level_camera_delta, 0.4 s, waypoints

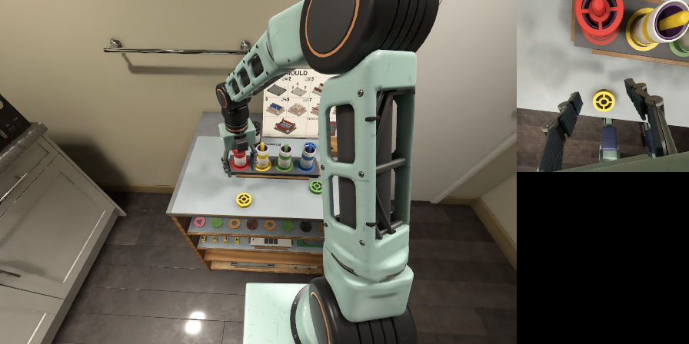R -61 552 473, 0 100 1, 94 0 34, 74. Base. Camera 685, 0 77 64, 100 0 0

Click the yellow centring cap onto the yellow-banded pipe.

R508561439500496500500 B500500500
